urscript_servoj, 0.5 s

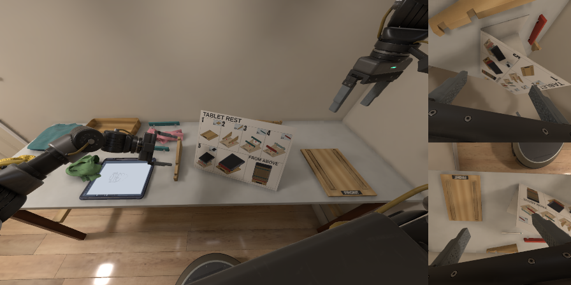R joints -4 137 9 107 -75 45 119, 376 -509 418, 0 0 -100, 0 100 0, 110. L joints 71 33 -75 86 -46 25 5, 576 41 170, -4 -88 -47, 65 -38 66, 110. Torso joints 716. Base. Camera 128 -23 634, 68 -19 -71, -28 -96 0
servoj([-0.0747, 2.3998, 0.1603, 1.8613, -1.3145, 0.7941, 2.0726]) # right
rq_move(0) # right
servoj([1.2314, 0.5674, -1.3113, 1.4930, -0.7972, 0.4355, 0.0832]) # left
rq_move(0) # left
set_torso([0.716])
set_base([0.000, 0.000, 0.0000])

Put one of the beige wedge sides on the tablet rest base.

servoj([-0.0747, 2.3996, 0.1604, 1.8607, -1.3146, 0.7953, 2.0720]) # right
servoj([1.4714, 0.2257, -1.7110, 1.2475, -0.9955, 0.3978, -0.2964]) # left
set_base([0.000, 0.000, 0.0002])
